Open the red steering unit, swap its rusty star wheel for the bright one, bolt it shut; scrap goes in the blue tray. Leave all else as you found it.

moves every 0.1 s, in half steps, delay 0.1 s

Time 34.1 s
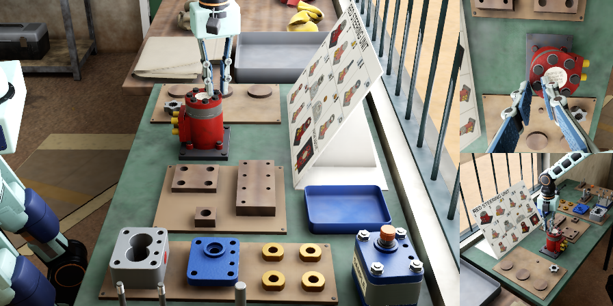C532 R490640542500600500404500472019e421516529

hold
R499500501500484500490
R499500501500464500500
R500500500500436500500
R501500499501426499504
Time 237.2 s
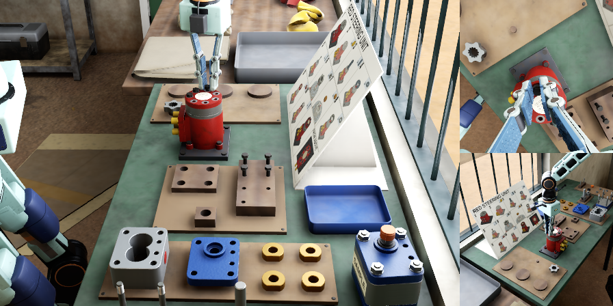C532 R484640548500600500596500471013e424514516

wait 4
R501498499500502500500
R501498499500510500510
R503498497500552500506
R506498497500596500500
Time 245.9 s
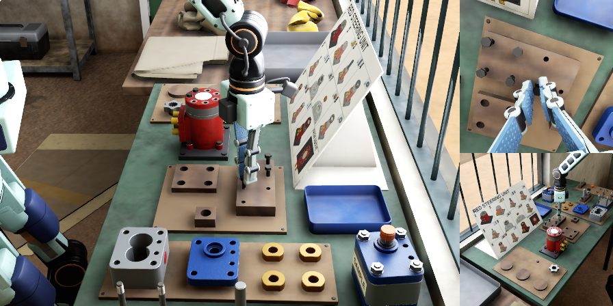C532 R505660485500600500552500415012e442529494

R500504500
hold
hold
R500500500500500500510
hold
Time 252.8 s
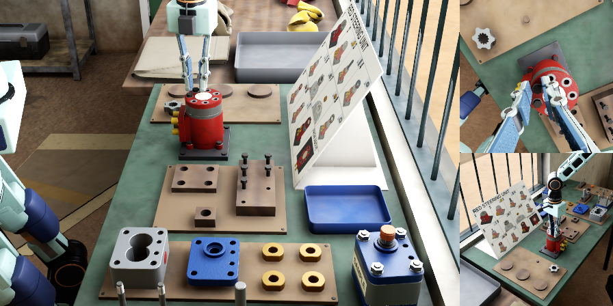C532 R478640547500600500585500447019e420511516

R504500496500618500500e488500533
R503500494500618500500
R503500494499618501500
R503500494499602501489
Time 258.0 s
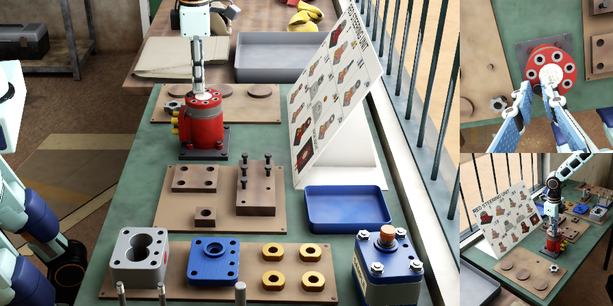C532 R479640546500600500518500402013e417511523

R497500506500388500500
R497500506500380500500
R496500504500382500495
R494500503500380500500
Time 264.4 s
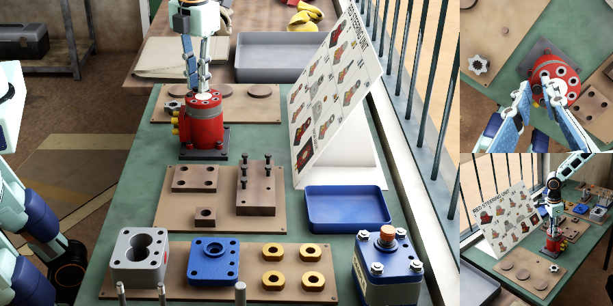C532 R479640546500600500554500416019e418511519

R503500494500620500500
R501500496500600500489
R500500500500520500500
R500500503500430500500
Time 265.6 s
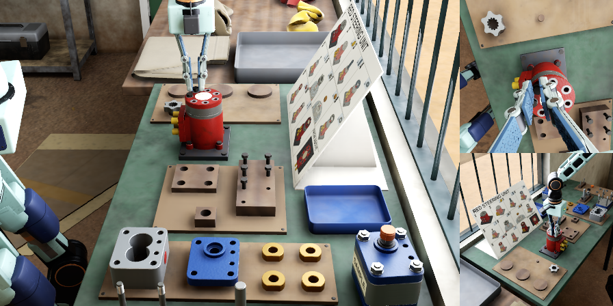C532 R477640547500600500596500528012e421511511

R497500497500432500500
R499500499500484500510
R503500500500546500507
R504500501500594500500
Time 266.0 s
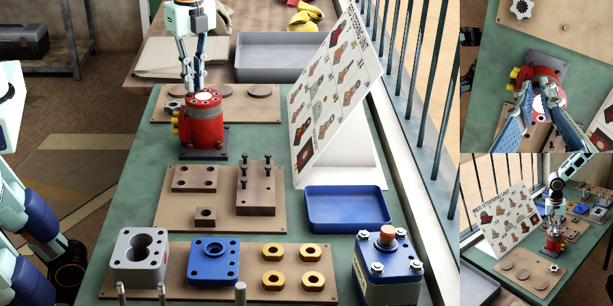C532 R477640547500600500590500543019e421511510

R506500503500616500500
R507500501500622500500
R508500500500618500500
R507500498500618500500
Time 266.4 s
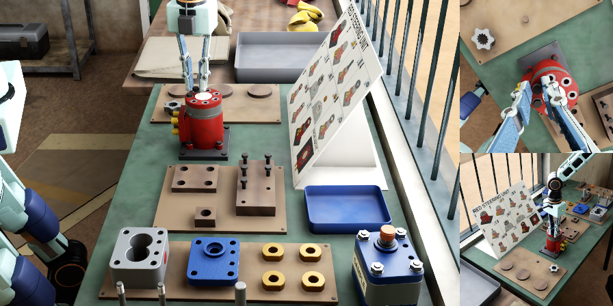C532 R478640547500600500590500457019e420511516

R504500496500618500500
R503500494500618500500e488500530
R503500494500616500500
R501500496500600500489
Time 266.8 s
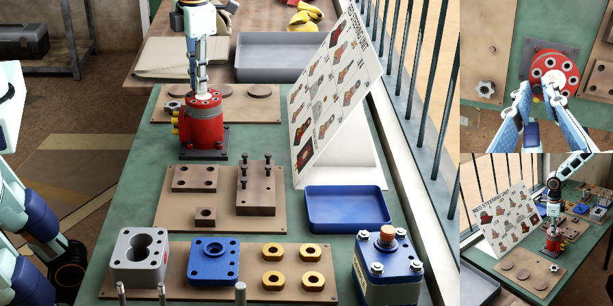C532 R479640546500600500513500401019e417511522

R499500499500518500500
R497500503500430500500
R497500506500390500500
R497500506500380500500
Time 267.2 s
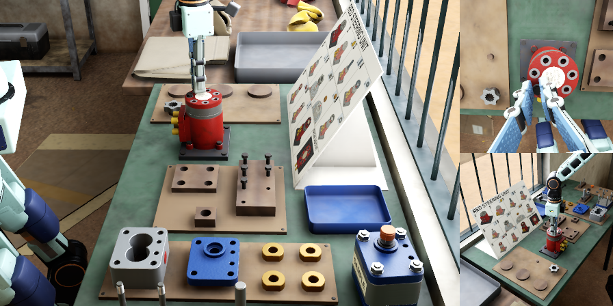C532 R479640546500600500548500412012e418511521

R496500504500378500495
R494500503500378500500
R493500502500380500500
R494500500500384500500
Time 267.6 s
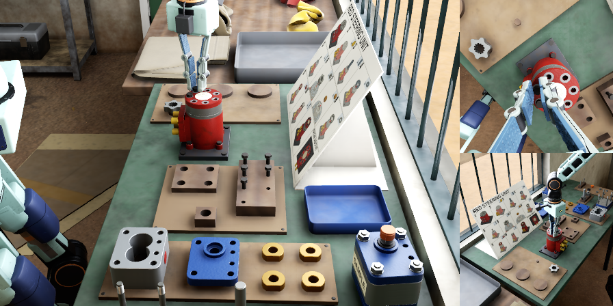C532 R478640547500600500600500495012e420511515

R494500497500384500500
R494500497500390500500
R497500497500428500500
hold
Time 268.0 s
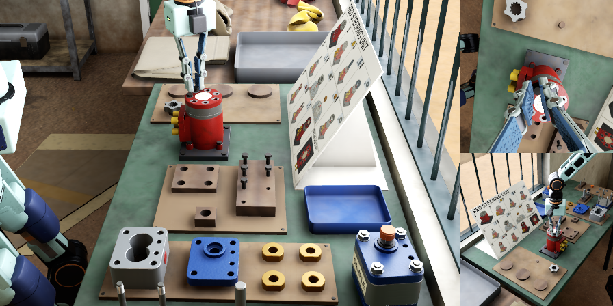C532 R476640547500600500583500555012e421511510

hold
hold
R503500500500550500510
R506500500500600500507
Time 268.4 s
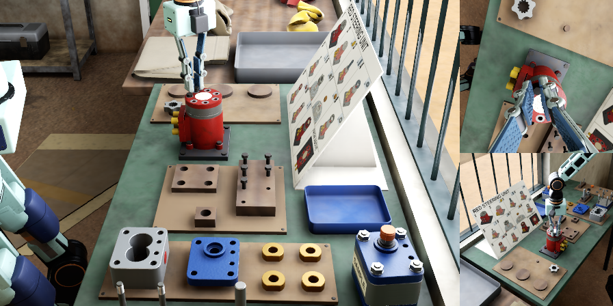C532 R477640547500600500590500544012e421511511

R507500501500618500500
R507500501500620500500
R506500500500620500500
R506500500500620500500
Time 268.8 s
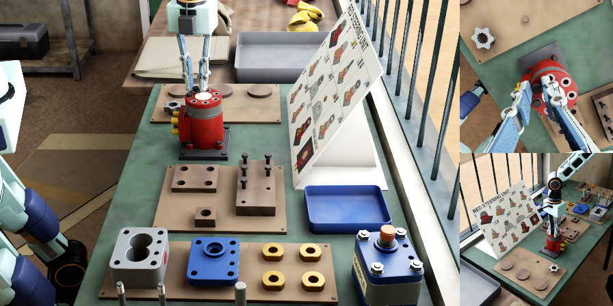C532 R478640547500600500590500457019e419511516

R506500497500618500500
R504500496500618500500
R503500494500620500500
R500500494500600500489
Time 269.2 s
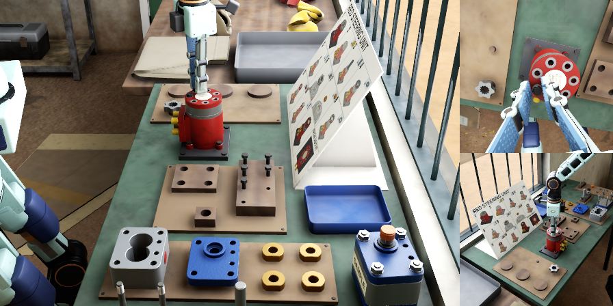C532 R479640546500600500523500403019e417511522

R499500499500518500500
R499500504500430500500
R499500507500388500500
R497500506500380500500
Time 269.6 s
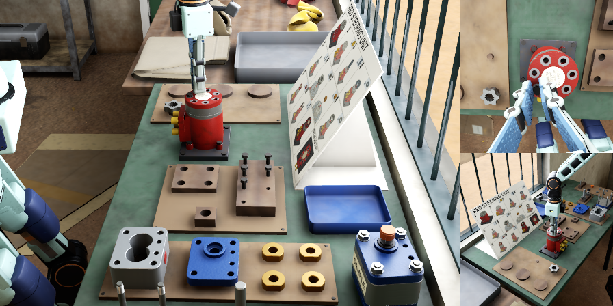C532 R479640546500600500558500419012e418511520

R496500504500378500495
R494500503500380500500
R494500503501384501500
R494500500501382501500
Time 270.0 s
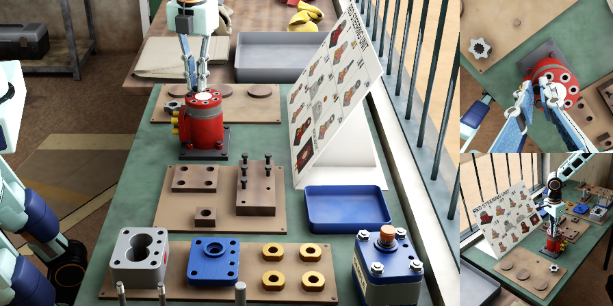C532 R478640547500600500600500496012e420511514

R493500499500382500500
R494500497500392500500
R497500497500432500500
R499500499500482500510
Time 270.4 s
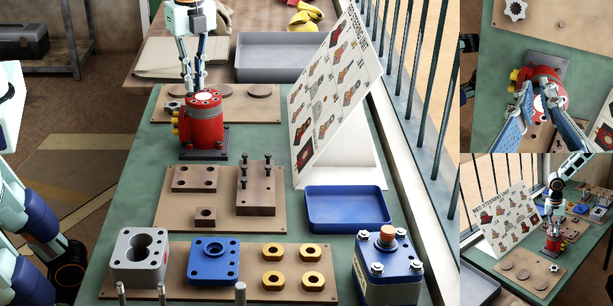C532 R477640547500600500583500555012e422511509

R503500500500546500507
R504500501500594500500
R506500503500614500500e490498534
R507500501500618500500
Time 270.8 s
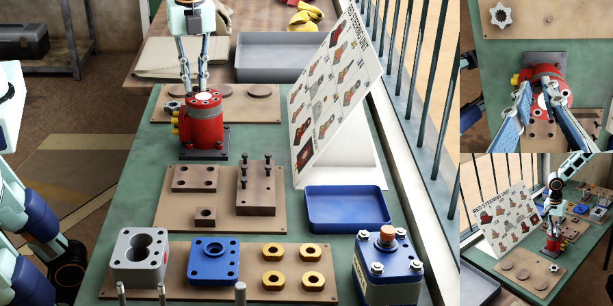C532 R478640547500600500599500490019e420511514

R508500500500620500500
R506500497500618500500
R504500496500620500500
R504500496500620500500
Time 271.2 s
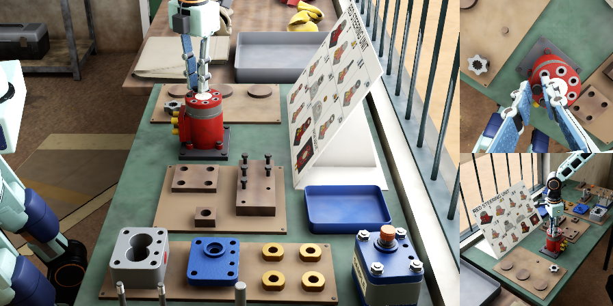C532 R479640546500600500563500422019e418511520

R503500494500618500500
R500500494500602500489
R500500500500520500500
R499500504500430500500
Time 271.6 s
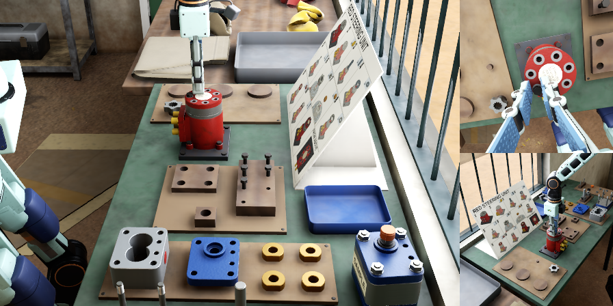C532 R479640545500600500510500401013e417511523

R499500507500390500500
R497500506500380500500
R496500504500378500495
R494500503500380500500
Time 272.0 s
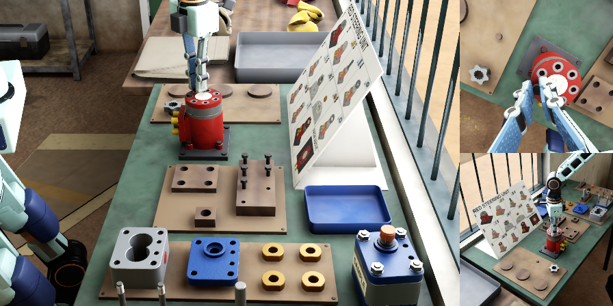C532 R478640547500600499588500453012e419511518

R494500503501382501500
R494500500501384501500
R493500499500382500500
R494500497500388500500
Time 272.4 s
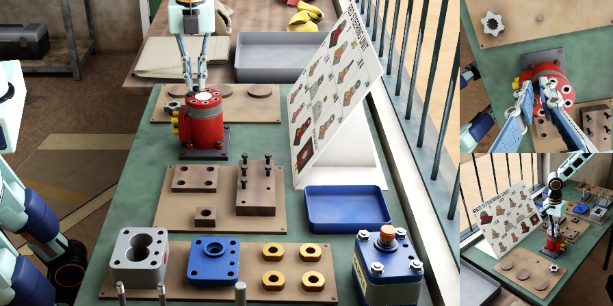C532 R477640547500600500596500529012e421511512

R497500497501432501500
R499500499500486500510
R503500500500546500507
R506500503500594500500
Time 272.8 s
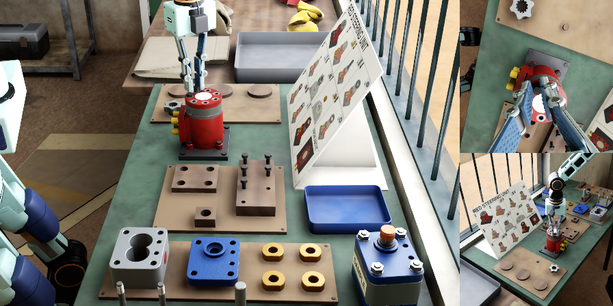C532 R477640547500600500590500543019e421511510

R506500503500616500500
R507500501500620500500
R507500498500620500500
R506500497500618500500
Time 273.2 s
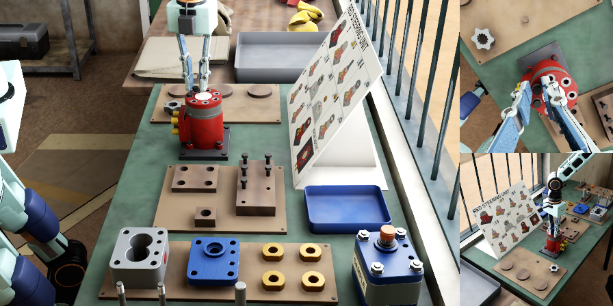C532 R478640547500600500585500447019e420511516

R506500497500620500500
R504500496500616500500
R503500494500618500500
R500500494500602500489e488502527
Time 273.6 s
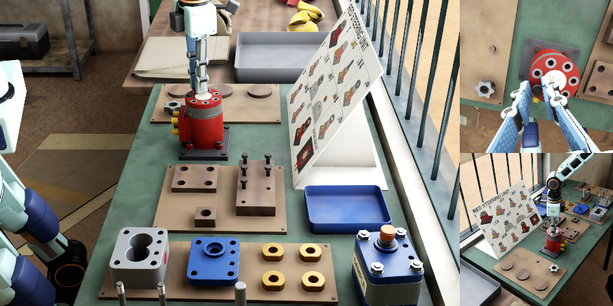C532 R479640546500600500514500401019e418511522

R499500499500522500500
R499500504500430500500
R499500507500388500500
R497500506500378500500
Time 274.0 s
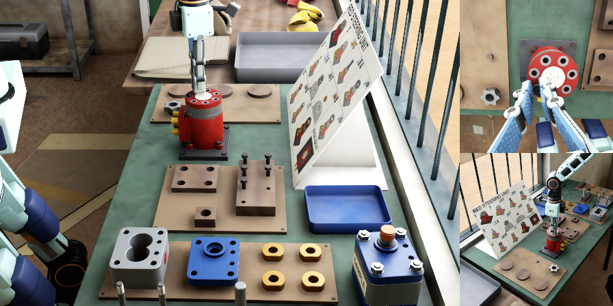C532 R479640546500600500548500412012e418511521

R496500504500378500495
R494500503500384500500
R494500503500382500500
R494500500501380501500
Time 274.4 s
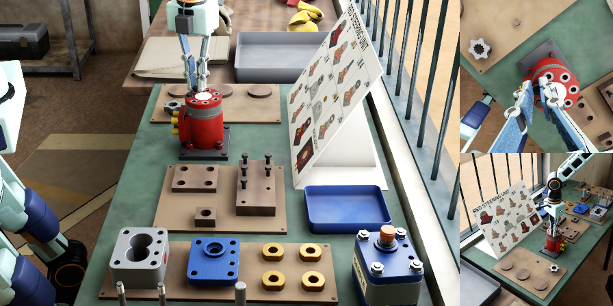C532 R478640547500600499599500485012e420511515

R494500497501382501500
R494500497500390500500
R497500497500432500500
hold
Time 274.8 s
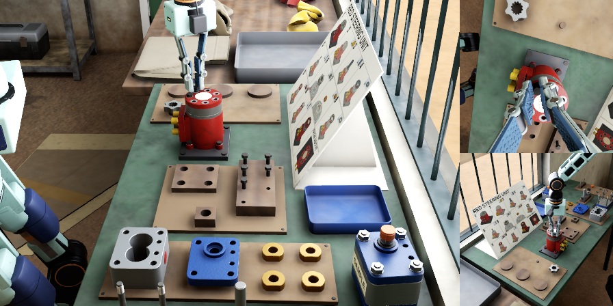C532 R477640547500600500583500555012e421511510

hold
R500500500500500500500
R500500500500508500510
R503500500500548500507
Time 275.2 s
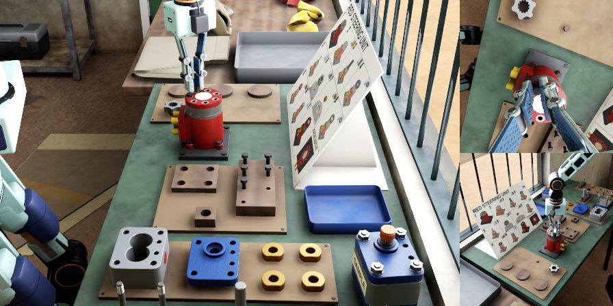C532 R477640547500600500584500554013e421511510

R504500501500590500500
R506500503500610500500
R506500503500614500500
R506500500500614500500
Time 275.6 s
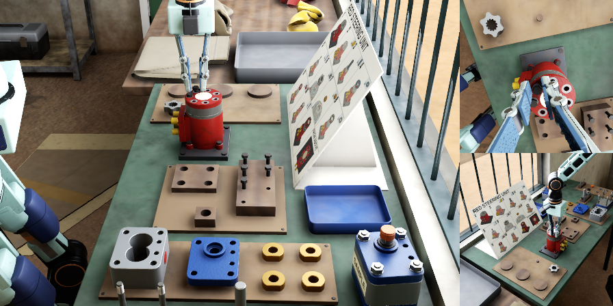C532 R478640547500600500596500472019e420511515

R507500498500612500500
R506500497500612500500
R504500496500612500500
R503500494500614500500
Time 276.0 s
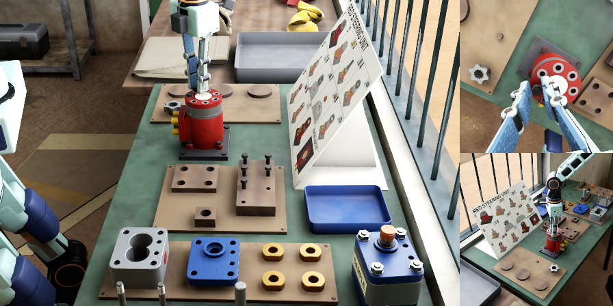C532 R479640546500600500552500414019e418511520

R501500496500606500488
R500500497500568500500
R499500499500516500500
R499500501500460500500
